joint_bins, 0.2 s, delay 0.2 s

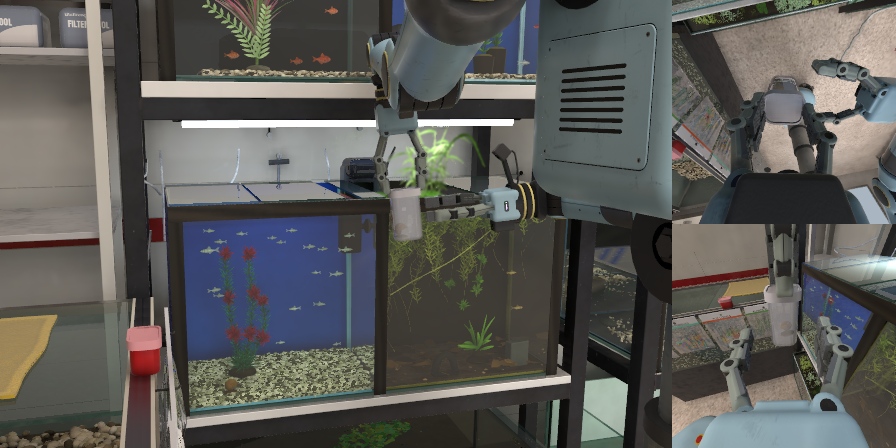R joints 38 -4 50 80 -74 91, 619 21 161, 22 97 -12, 97 -23 -4, 78. L joints 68 -14 36 1 -106 1, 635 72 207, -7 -10 -99, -21 -97 11, 48. Torso joints 538. Camera -473 493 351, 95 -26 -18, -26 -97 0

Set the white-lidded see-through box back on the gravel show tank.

125 134 133 132 125 130 191 124 143 134 135 124 128 91 128
